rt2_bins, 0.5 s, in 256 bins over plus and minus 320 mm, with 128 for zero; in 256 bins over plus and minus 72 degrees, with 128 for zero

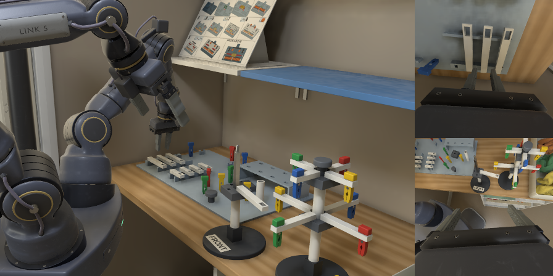R 308 -133 405, 38 40 -83, 73 -68 0, 110. L 214 683 83, -13 17 -98, -80 -60 0, 30. Base. Camera 405 -973 597, -1 96 -28, 100 1 2

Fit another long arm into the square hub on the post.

0 128 128 128 128 128 128 0 127 128 119 127 128 128 185 128 128 128
